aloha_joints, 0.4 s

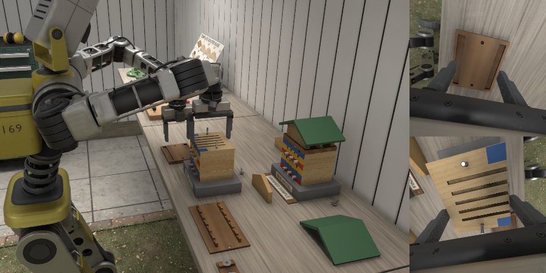R joints 108 8 -112 76 -67 77 -24, 485 -4 157, 0 0 -100, -100 8 0, 110. L joints 99 47 -113 105 -88 73 -34, 435 212 69, 0 0 -100, 100 -1 0, 74. Torso joints 436. Base. Camera 85 -1072 666, 31 86 -41, 94 -33 1
[1.726, 0.821, -1.976, 1.825, -1.539, 1.268, -0.600, 0.67, 1.886, 0.137, -1.950, 1.323, -1.177, 1.340, -0.414, 1.00, 0.436, 0.000, 0.000, 0.000]

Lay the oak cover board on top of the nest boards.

[1.671, 0.778, -1.985, 1.805, -1.579, 1.217, -0.556, 0.67, 1.907, 0.199, -1.949, 1.379, -1.178, 1.345, -0.418, 1.00, 0.436, 0.000, 0.000, 0.000]
